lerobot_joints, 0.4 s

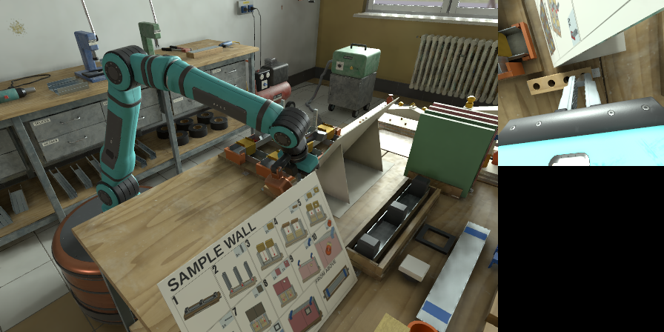R joints 3 19 86 21 70 101, 871 26 109, 12 32 -94, 94 -35 0, 14. Base. Camera 1058 -745 664, -36 76 -53, 91 41 -4
{"j1.pos": 3.3, "j2.pos": 19.5, "j3.pos": 85.9, "j4.pos": 20.5, "j5.pos": 69.6, "j6.pos": 100.6, "grip.pos": 12, "forward.pos": 0.0, "left.pos": 0.0, "turn_left.pos": 0.0}

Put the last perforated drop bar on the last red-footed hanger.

{"j1.pos": 3.0, "j2.pos": 18.0, "j3.pos": 82.5, "j4.pos": 20.0, "j5.pos": 74.0, "j6.pos": 102.7, "grip.pos": 0, "forward.pos": 0.0, "left.pos": 0.0, "turn_left.pos": 0.0}
